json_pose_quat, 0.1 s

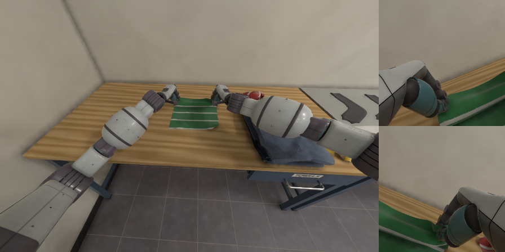R 943 -88 872, 50 27 -82, 85 2 52, 0, tips 19 48 153, 30 63 155, 6 60 154. L 934 149 867, 51 -24 -82, -85 -2 -52, 0, tips 22 -50 154, 32 -60 154, 6 -60 155. Base. Head 5 45. Camera 236 7 1327, 70 6 -71, 9 -100 0
{"right": {"position": [0.943, -0.088, 0.872], "rotation": [0.098, 0.640, 0.708, 0.281], "gripper": 0.000, "thumb": [0.019, 0.048, 0.153], "index": [0.030, 0.063, 0.155], "middle": [0.006, 0.060, 0.154]}, "left": {"position": [0.934, 0.149, 0.867], "rotation": [0.105, -0.660, 0.691, -0.277], "gripper": 0.000, "thumb": [0.022, -0.050, 0.154], "index": [0.032, -0.060, 0.154], "middle": [0.006, -0.060, 0.155]}, "base": [0.000, 0.000, 0.000], "head": [0.087, 0.785]}

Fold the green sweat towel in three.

{"right": {"position": [0.954, -0.088, 0.874], "rotation": [0.106, 0.637, 0.708, 0.285], "thumb": [0.025, 0.077, 0.141], "index": [0.028, 0.043, 0.145], "middle": [0.007, 0.052, 0.150]}, "left": {"position": [0.946, 0.149, 0.869], "rotation": [0.111, -0.657, 0.690, -0.282], "thumb": [0.025, -0.082, 0.140], "index": [0.028, -0.041, 0.145], "middle": [0.006, -0.051, 0.149]}}
